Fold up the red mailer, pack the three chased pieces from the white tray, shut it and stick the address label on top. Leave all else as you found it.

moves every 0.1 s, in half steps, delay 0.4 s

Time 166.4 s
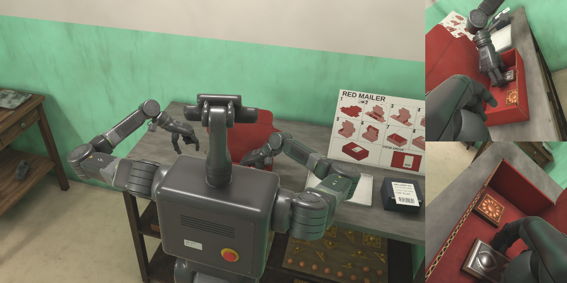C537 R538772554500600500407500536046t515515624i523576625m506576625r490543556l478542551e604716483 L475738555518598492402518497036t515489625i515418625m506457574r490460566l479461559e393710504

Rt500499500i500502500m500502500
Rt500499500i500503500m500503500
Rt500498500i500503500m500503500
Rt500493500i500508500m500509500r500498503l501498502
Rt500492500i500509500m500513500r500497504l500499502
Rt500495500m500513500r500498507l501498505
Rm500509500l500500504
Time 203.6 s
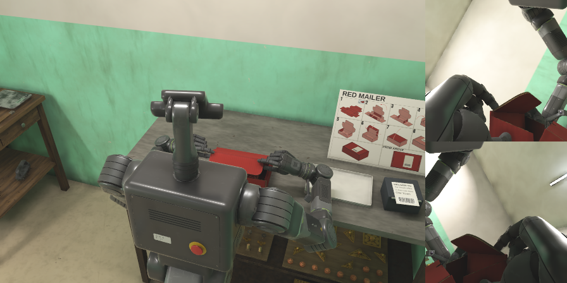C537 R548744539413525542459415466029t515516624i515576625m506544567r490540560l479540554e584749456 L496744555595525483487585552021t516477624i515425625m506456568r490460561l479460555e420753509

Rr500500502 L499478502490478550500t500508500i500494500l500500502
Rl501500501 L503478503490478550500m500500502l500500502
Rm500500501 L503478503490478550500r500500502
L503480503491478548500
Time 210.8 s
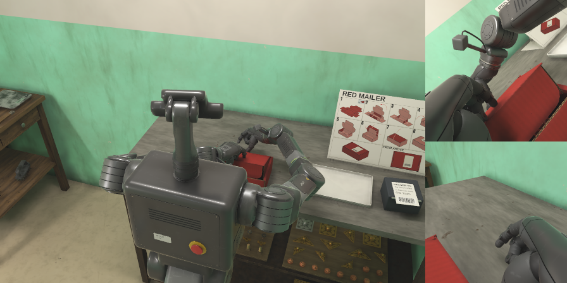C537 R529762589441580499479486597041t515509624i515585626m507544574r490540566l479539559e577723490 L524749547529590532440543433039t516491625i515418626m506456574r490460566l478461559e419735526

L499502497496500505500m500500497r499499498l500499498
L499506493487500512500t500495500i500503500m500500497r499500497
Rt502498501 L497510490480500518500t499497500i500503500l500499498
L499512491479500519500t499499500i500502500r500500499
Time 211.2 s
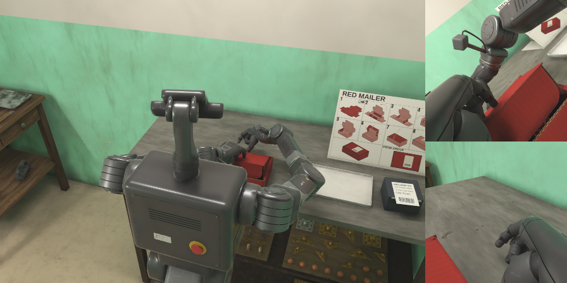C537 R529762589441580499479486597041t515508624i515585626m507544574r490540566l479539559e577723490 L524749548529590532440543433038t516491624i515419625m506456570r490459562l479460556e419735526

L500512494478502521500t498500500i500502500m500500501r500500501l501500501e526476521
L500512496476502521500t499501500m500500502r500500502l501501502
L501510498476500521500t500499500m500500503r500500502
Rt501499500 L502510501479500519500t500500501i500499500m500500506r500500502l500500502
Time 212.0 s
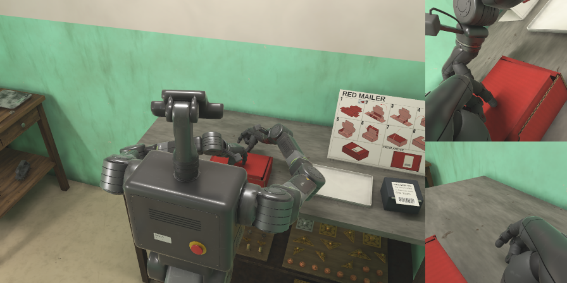C537 R529762589441580499479486597042t516507625i515585626m507544574r490540566l479539559e577723490 L523754545506600506433508426038t515489624i515417625m506456570r490459562l479460556e427729532

Ll500500501
Lr500501501
Rt499500500 Lr500501501l501501501
R503482499t499499500 L498486504500506500500t500495500i500504500
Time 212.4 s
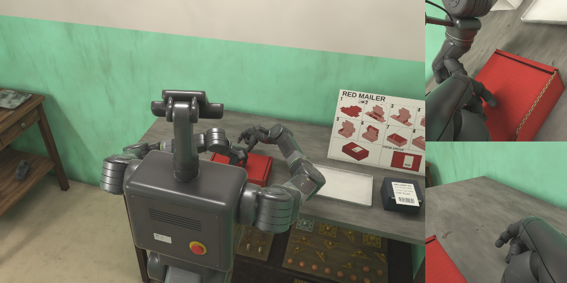C537 R529762589441580499479486597042t516508625i515585626m507544574r490540566l479539559e577723490 L523756545500600500433501426039t515490624i515416625m506456574r490459564l478460558e430728532

R509448504501502498500 L495456511499518502500t500490500i500509500
R521426496506504496500 L494438519500532500500t500489500i500510499
R530430474515508491500 L492452525500544500500t500489500i500512500
R538446449521514487500 L489470528500550500500t500490500i500506500
R542460431524518484500 L490476530500552500500i500505500
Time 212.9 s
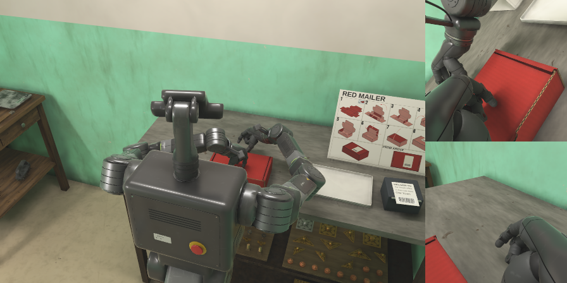C537 R529761589441580499479486597041t516508624i515585626m507544574r490540566l479539559e577722490 L523755545500600500432500427038t515489624i515417626m506456574r490460566l479461560e430727533

R542470424526518485500 L490478530501552498500t500497500i500505500
R538472423528518485500 L489478532501552498500i500505499
R528476438522514488500 L489480532500552500500t501492497i502512497m500500498r500500498l500500498
R513486469e520500467 L489480532500552500500t500498499i500503499m500500501r500499500l500500499
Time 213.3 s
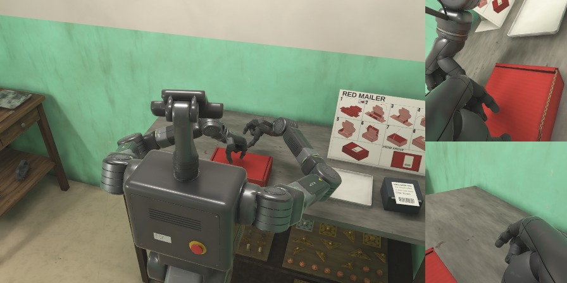C537 R535748586445583508483480596041t515508624i515585626m507544574r490540566l479539559e591718482 L522746550499600500416500447020t515478624i515429626m506456574r490460566l479461560e425720536

R500496494503502499500e504494495 L489480532500552500500t500494499i501506499m500500499r500500499
Re501496503 L487482531500552500500t500491498i501508498m500500497r500500497l500499498
L489484526501542498500t501490497i502510497r500500497l501500497
L494490510501522498500t500506502i499493502m500500502r500500502l500500501
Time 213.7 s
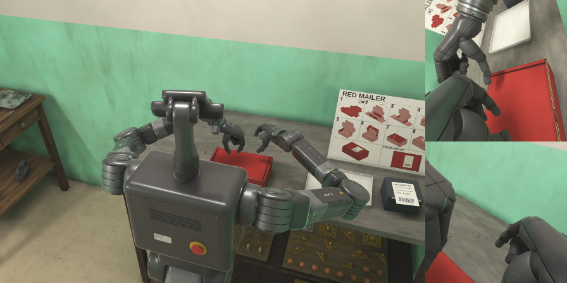C537 R545741570459585533494461592041t515508624i515585626m507544574r490540566l479539559e605719464 L520741558500600500401500488010t515472624i515436625m506456574r490460566l479461559e424715538

Lt499510503m500500502r500500502
Lm500500502r500500502l500500502
R499498497 Lm500500501r500500501l500500501
hold
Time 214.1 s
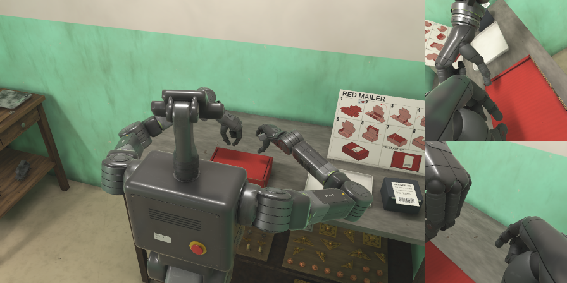C537 R545741570460585535494460591041t515508624i515585626m507544574r490540566l479539559e606718463 L518737565500600500403500524000t516462622i517446622m507456571r490460563l479460557e429711540

hold
L500500500
hold
L498498499
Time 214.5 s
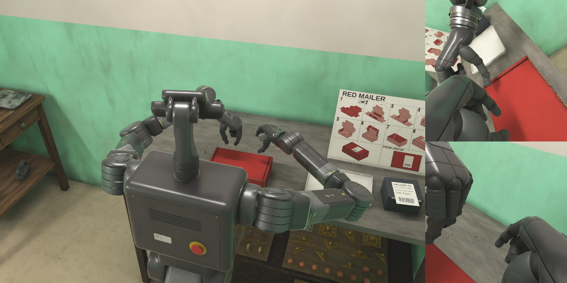C537 R546741569460585535494460591041t515508624i515585626m507544574r490540566l479539559e606718463 L517737565501600500403501526011t515472625i515435626m507456574r490460566l478461559e430711540

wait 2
B500500497
B502498486
B504496471
B506495456
B507494443
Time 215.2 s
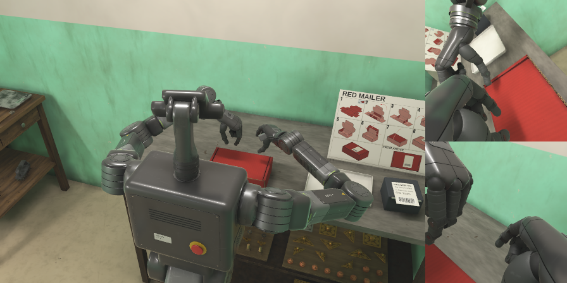C537 R546741569460585535494460591041t515508624i515585626m507544574r490540566l479539559e606718463 L517737565501600500403501526011t515472625i515435626m507456574r490460566l478461559e430711540

B508492435
B508491432
B508492433
B508493437
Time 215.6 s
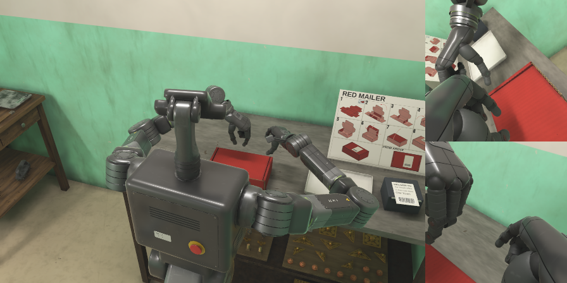C537 R557741565463585538502460592041t515508624i515585626m507544574r490540566l479539559e609718454 L529737564501600500406501534011t515472625i515435626m507456574r490460566l478461559e440711545

B507494446
B505495459
L496498500500500500500 B503497475
B501498490
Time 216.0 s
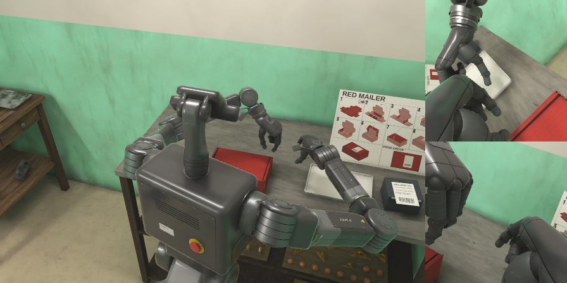C537 R586741550471585544520460589041t515508624i515585626m507544574r490540566l479539559e614718431 L558737554500600500415500552011t515472625i515435626m507456574r490460566l478461559e466711554

hold
hold
hold
hold
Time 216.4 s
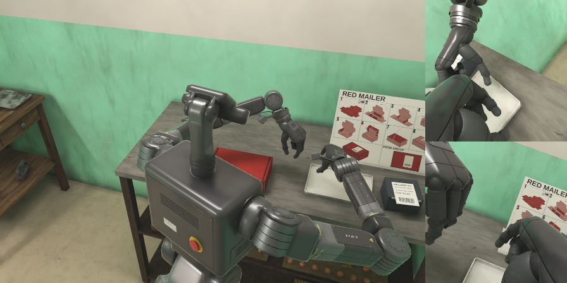C537 R603741538477585548531460586041t515508624i515585626m507544574r490540566l479539559e615718416 L575737545500600500422500563011t515472625i515435626m507456574r490460566l478461559e484711557

hold
hold
hold
Ri500501500
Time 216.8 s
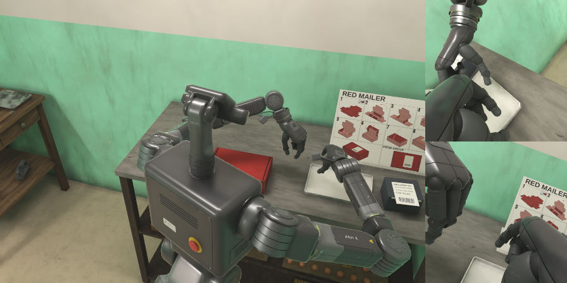C537 R602741537477585548531460586041t515508624i515585626m507544574r490540566l479539559e615718416 L575737545500600500422500563011t515472625i515435626m507456574r490460566l478461559e484711557

Rt500498501i501504501m499500506
Rt500491501i504511501m499503523
Rt500485500i506515499m498525543
Rt500483498i506513498m500557543
Ri505510498m499559527
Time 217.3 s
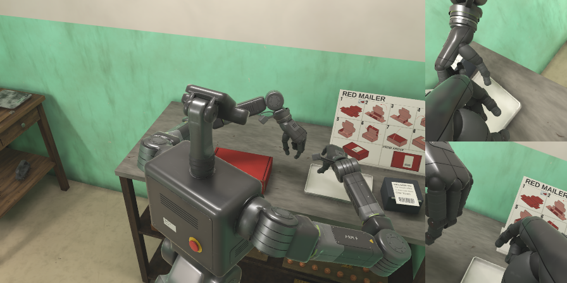C537 R602741538477585548531460586042t515508624i515585626m506544574r490540566l479539559e615718416 L575737545500600500422500563011t515472625i515435626m507456574r490460566l478461559e484711557

Rm502539508
Rm502515500
hold
R502498494501500498500t500508501i500495501m501498499 L490498503500498500500
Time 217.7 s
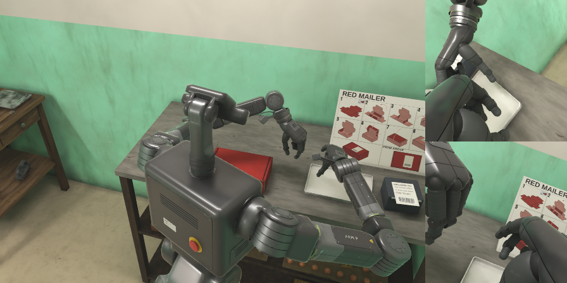C537 R602741538477585548531460586084t515491624i521601625m504580624r490540566l479539559e615718416 L575737545500600500422500563011t515472625i515435626m507456574r490460566l478461559e484711557

R527500472505502493500t500514501i500489501m500492499 L456500517500492500500
R554500447511502489500t500516501i500486501m500489500 L417500533500486500500
R566500434513502488500t500514500i501489500m500488500 L397500540500482500500
R569502433512502487500t500514500i501489500m500488500 L395500539500482500500
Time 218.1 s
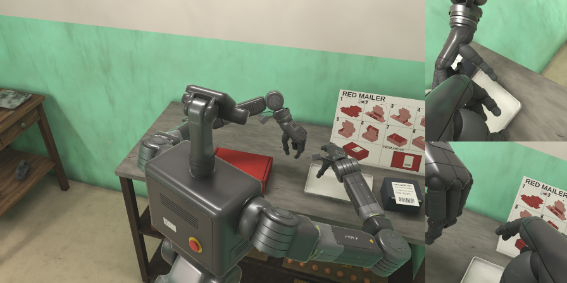C537 R603741537477585548531460586096t515488623i523605624m507606626r490540566l479539559e615718416 L575737545500600500422500563011t515472625i515435626m507456574r490460566l478461559e484711557

R567502437512502486500t500514500i500489500m500488500 L399502541500482500500
R566504439512504487500t500514500i500489500m500488500 L405504541499484502500
R549504455508502490500t500512500i500489500m500488500 L430502528499488502500
R529500473505500493500t500509500i500488500m500488500 L457500515500492500500
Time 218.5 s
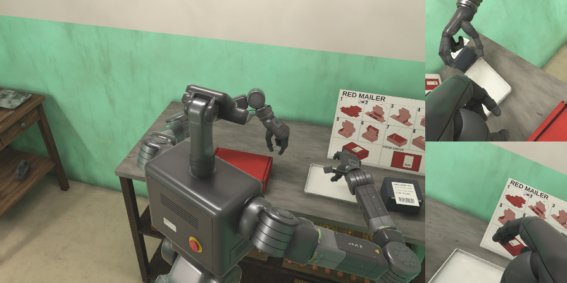C537 R615742526485583554529451582070t515506624i524590626m507593625r490540566l479539559e616716404 L557738552500600500416500554011t515472625i515435626m507456574r490460566l478461559e469713560

R520498482503500497500t500506500i500489500m500488500 L471498512500496500500
R518498482503500497500t500501500i500494500m500493500e505472487 L471500512499496502500e470490499
R517500481504502495500t500502500i500496500m500495500e506468490 L469500511499494502500
R516500483504502495500i500497499m500499499e510454496 L470498509500494500500
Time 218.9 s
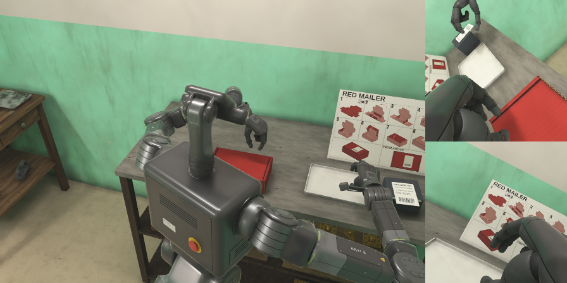C537 R627742515493579560526443578040t515522624i524576626m507578625r490540566l479539559e616711391 L540738560501600500410500544011t515472625i515435626m507456574r490460566l478461559e448713561

R519498480504500495500t499500500i500499500m500499500e511436500 L468498510500494500500
R541498463508502492500t500503499i500498499m500498499e507436494 L443500522500490500500
R559502442511504489500t501510498i499495499m500495499r500500497l500500498 L415502534500486500500
R565504432512502487500t501500500i500499500m500501500r499500500l500500501 L397502540500484500500
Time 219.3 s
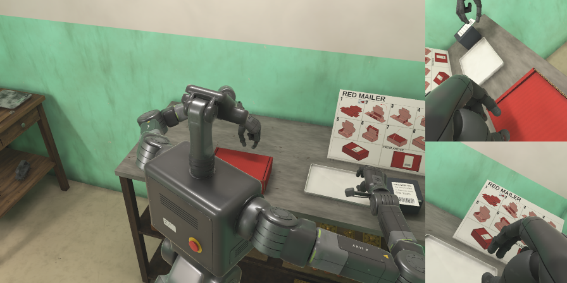C537 R632743512496578563525440576027t515526624i524567626m506568625r490540566l479539559e617705388 L534739562500600500409500541011t515472625i515435626m507456574r490460566l478461559e442712560

R566504434512502487500t500504500i500499500m500499500r500500499l500500499 L400500537500484500500
R568504435512502487500t499495501i500504501m500501501r500500502l500500501 L438500524500488500500
R570508436512502487500r500500501 L479500509
R573510437512504487500
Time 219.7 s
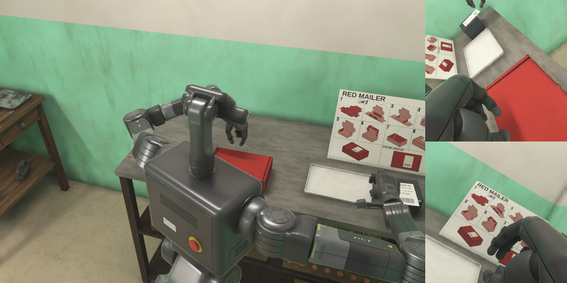C537 R642743503502574568522434572017t516532623i523563625m506565624r490541565l479539558e618693385 L520739569500600500405500533011t515472625i515435626m507456574r490460566l478461559e429709557

R571514443512504487500
R555538471508502490500e508520529 L500498500
R534560506505502493500e515532558
R519550523
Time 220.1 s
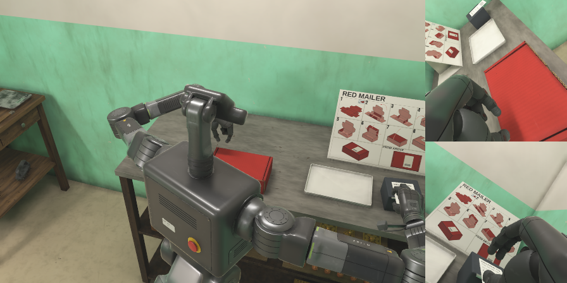C537 R657744488510567574516426565023t515528624i523566625m506566625r490540566l478539559e616692380 L509739573501600500403500526011t515472625i515435626m507456574r490460566l478461559e417704553

R507524520
R502506516
R501504513
R501504513
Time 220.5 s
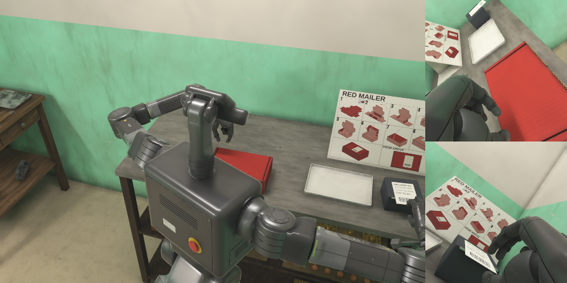C537 R668753484515562577512421560024t515528624i523567626m506566625r490540566l478539559e618697386 L509739573500600500403500526011t515472625i515435626m507456574r490460566l478461559e417704553

R501506513
R501502509
hold
hold
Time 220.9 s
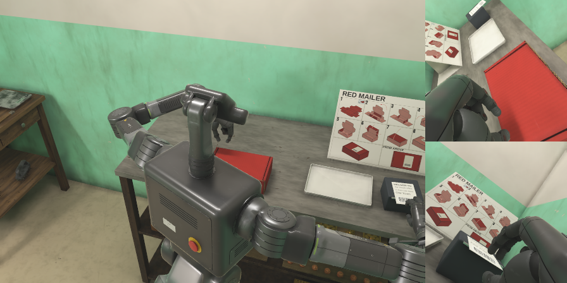C537 R669756488515562577512421560024t515528624i523567626m506566625r490540566l478539559e619700391 L509739573500600500403500526011t515472625i515435626m507456574r490460566l478461559e417704553

hold
hold
hold
L499498497
hold
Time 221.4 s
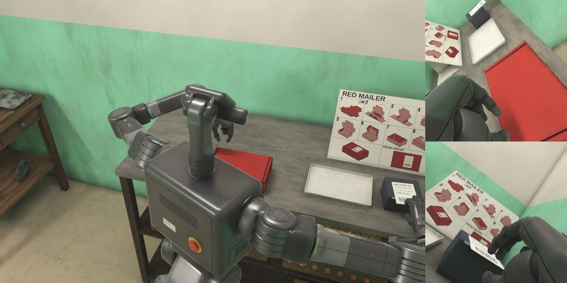C537 R669756489515562577512421560024t515528624i523567626m506566625r490540566l478539559e619701393 L509739573500600500403500526011t515472625i515435626m507456574r490460566l478461559e417704553

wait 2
R502500512
R505500526
R504500532
R504500532501500498500
R505500530
R504500528
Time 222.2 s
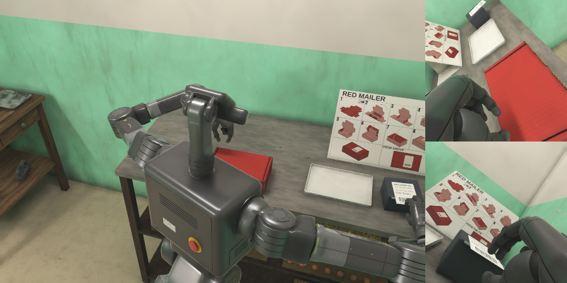C537 R670756490515562577512421560024t515528624i523567626m506566625r490540566l478539559e619701394 L509739573500600500403500526011t515472625i515435626m507456574r490460566l478461559e417704553

R502498516
R500498504500500500500
hold
hold
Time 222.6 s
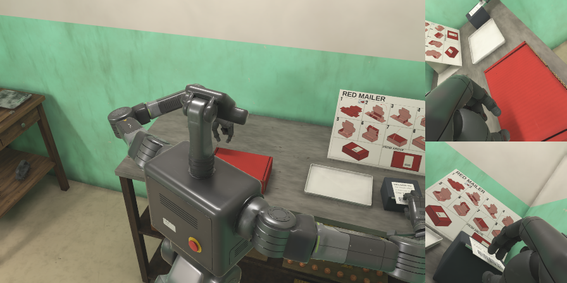C537 R671757497516561577512421560024t515528624i523567626m506566625r490540566l478539559e619703400 L509739573500600500403500526011t515472625i515435626m507456574r490460566l478461559e417704553

Rt500505500i500494500m500495500
hold
Ri500494500m500495500
Rt500504500i500494500m500495500
Rt500503500i500494500m500495500
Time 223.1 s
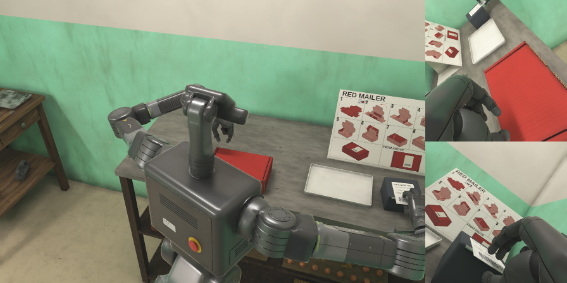C537 R671757500515561577512421560024t515528624i523567626m506566625r490540566l478539559e619704403 L509739573500600500403500526011t515472625i515435626m507456574r490460566l478461559e417704553

Rt500503500i500494500m500495500
Rt500504500i500494499m500495500
Rt500504500i500498499m500495500
Rt500501500i500498499m500499500
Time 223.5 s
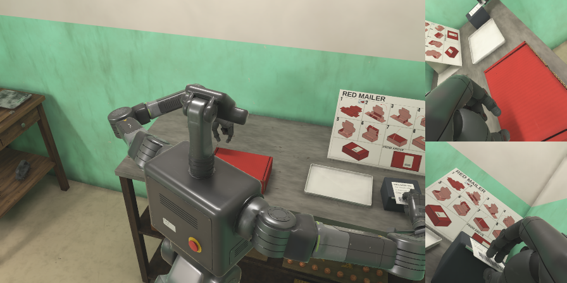C537 R672757500515561577512421560012t515533624i523560626m506560625r490540566l478539559e620704403 L509739573500600500403500526011t515472625i515435626m507456574r490460566l478461559e417704553

Rt501506498i499496499m499497498r500500499
Rt501511496i499494498m499495496r500500497l501500497
Rt501514495i498492497m499493496
Rr500500497
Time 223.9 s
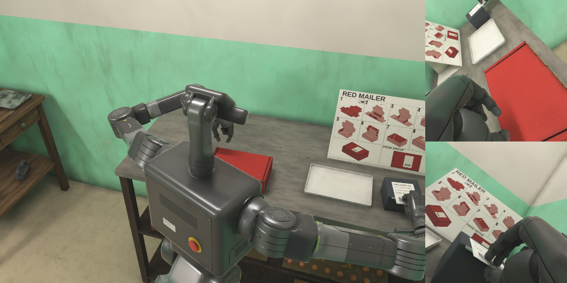C537 R672757500516561578512421560005t515535625i524554626m507555626r490540566l478539559e620704403 L509739573500600500403500526011t515472625i515435626m507456574r490460566l478461559e417704553

Rt501510497m500493497r500500497l501501498
Rl501501498
Rt501508497r500500497l500500498
Rr500500497l500500498
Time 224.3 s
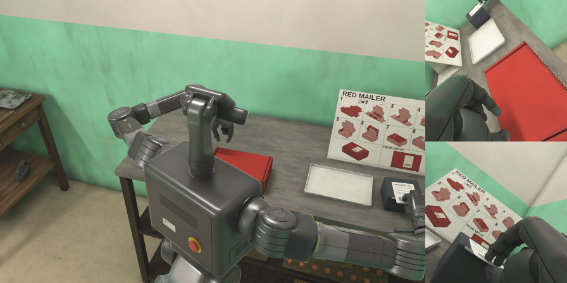C537 R672756500516561578512421560001t515538623i524554625m506555625r490540564l479539557e620704402 L509739573500600500403500526011t515472625i515435626m507456574r490460566l478461559e417704553

R498502495l500500498
R497498486r500501497l500501498
R496496479
R494492472
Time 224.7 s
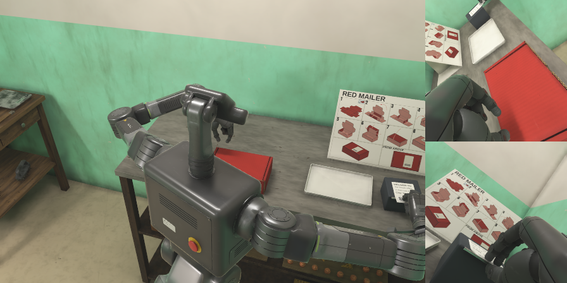C537 R672756500516561578512421560000t515539623i523553625m506555625r490540561l479540555e620704402 L509739573500600500403500526011t515472625i515435626m507456574r490460566l478461559e417704553

R493484460i499492497r500501499l500501499
R492470451
R492462456t501510497r500501499l500501499
R492460462
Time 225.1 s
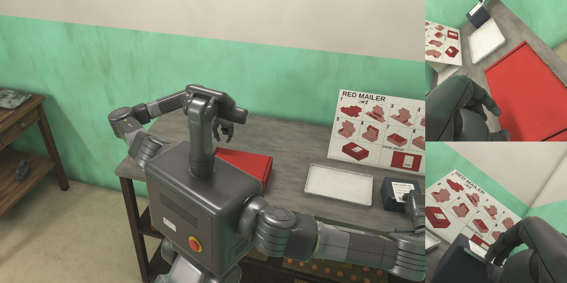C537 R671756499515561578512421560000t515540623i523553625m507554625r490541557l478541552e620703401 L509740573500600500403500526011t515472625i515435626m507456574r490460566l478461559e417704553

R492456466
R493452469e493468460
R494446472
R493446475
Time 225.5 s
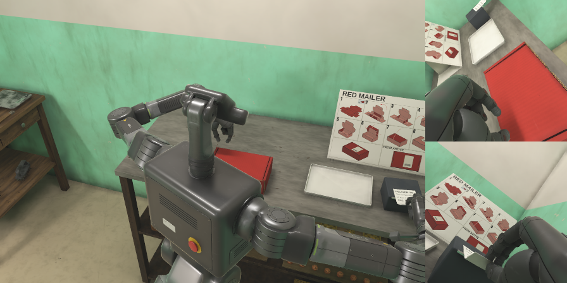C537 R670751490516561577512421560000t515540623i524550624m506552624r490542557l478542551e619699391 L509739572500600500403500526011t515472625i515435626m507456574r490460566l478461559e417704553

R495446476
R497446477
R496456483
R497478492
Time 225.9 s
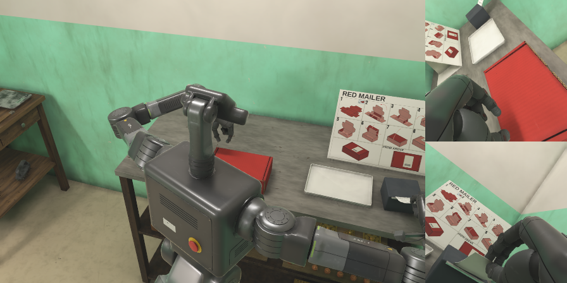C537 R668741483516561577512421560000t515540623i524550624m506552624r490542556l478542551e617692381 L509739573500600500403500526011t515472625i515435626m507456574r490460566l478461559e417704553

hold
hold
hold
hold
